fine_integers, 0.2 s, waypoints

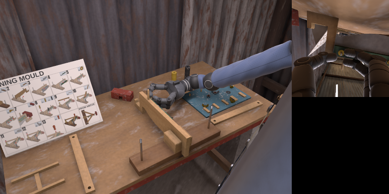R 802 -285 916, 7 100 1, -99 7 -14, 16, tips 0 -20 159, 15 19 160, -15 18 160. Base. Camera 58 247 1593, 67 -45 -59, -58 -82 -3
80234,-28490,91634,-12211,11344,10543,1610,0,-2015,15850,1517,1886,16038,-1517,1804,16017,0,0,0

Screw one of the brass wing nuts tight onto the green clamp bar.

80152,-29344,91647,-12211,11343,10544,1578,0,-2016,15855,1517,1897,16044,-1517,1846,16039,-2,-4,-4
